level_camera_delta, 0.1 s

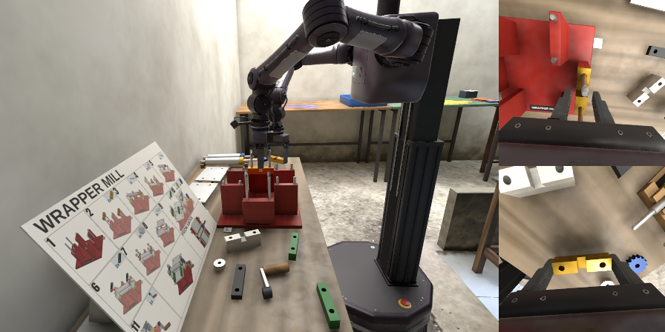R 111 402 1200, 0 100 0, -71 0 70, 92. L 28 317 905, 0 100 0, 7 0 100, 35. Base. Camera 440, -1 34 94, 100 4 0

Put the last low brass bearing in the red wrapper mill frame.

R509468476500491500487 L501456501 B500500500
